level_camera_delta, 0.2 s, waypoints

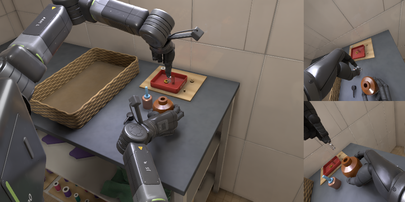R -1 579 664, -8 42 91, 100 0 8, 64, tips 16 8 124, 25 87 125, 8 88 125, -10 43 56, -22 42 51. L 25 454 717, 1 100 1, -12 1 -99, 2, tips 15 -34 124, 16 -57 126, 7 -45 63, -10 -42 56, -22 -41 51. Base. Camera 1472, -4 63 78, 100 7 0

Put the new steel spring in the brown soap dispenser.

R500501500500500500485t502548486i497476497m499474494r500500500l501499500 L481502463499488501498t501491497i502509497m500500500r500500500l501501501 B500500500
